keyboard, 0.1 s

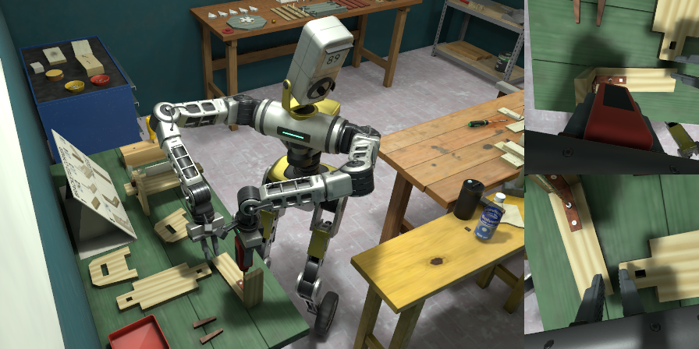R -144 1081 950, 16 95 -27, -86 0 -51, 20. L -39 990 863, -8 100 -2, -38 -1 92, 42. Base. Camera 1988, 1 63 78, 100 -1 0

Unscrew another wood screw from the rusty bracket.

L> a1 r2 x10
